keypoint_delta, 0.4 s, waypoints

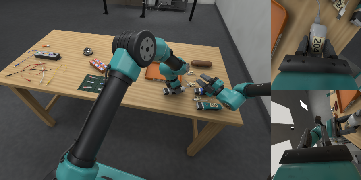R 371 555 567, -63 -9 77, -22 97 -7, 30. L 265 673 591, 45 89 -5, 19 -15 -97, 46. Camera 718, 0 76 66, 100 0 0

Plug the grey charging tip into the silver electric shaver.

R500500500 L501519498501500486495502519
